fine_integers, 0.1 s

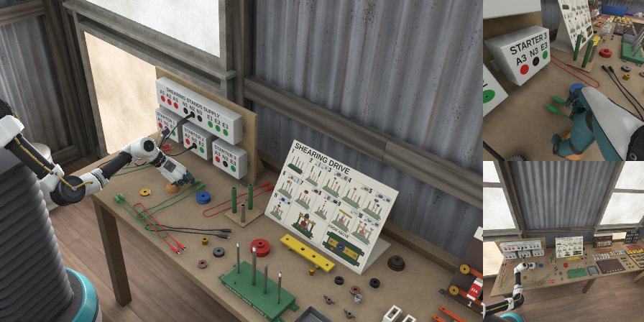R 477 -554 44, 49 8 -87, -4 -99 -11, 41, tips 15 9 117, 15 85 119, 6 43 74, -10 40 65, -21 39 60. Base. Camera -724 -1572 1271, 68 43 -59, 53 -85 0
47732,-55429,4427,-29472,991,-7661,4084,1510,853,11711,1491,8539,11852,600,4334,7390,-955,4017,6546,-2145,3929,5964,0,0,0

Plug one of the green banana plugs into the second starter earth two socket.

48011,-55433,3353,-29498,1010,-7677,4077,1471,824,11746,1498,8549,11819,598,4335,7401,-956,4020,6559,-2135,3942,5930,-3,0,1
